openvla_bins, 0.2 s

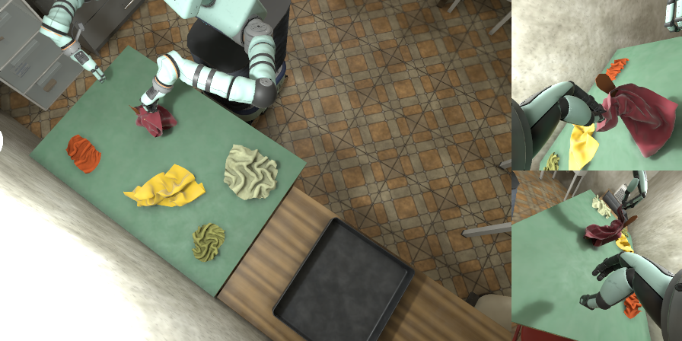R -596 -367 1278, 1 25 97, 67 72 -19, 40, tips 13 13 105, 18 66 105, 3 66 105. L -354 -217 1165, -9 31 95, 79 -56 26, 0, tips 10 -37 104, 18 -37 104, 4 -37 105. Base. Camera 1245, -1 -25 -97

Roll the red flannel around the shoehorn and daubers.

128 128 128 128 128 128 127 128 128 128 128 128 128 128 128 128 141 138 138 131 131 127 0 128 128 128 128 128 128 128 128 128 128 128 128
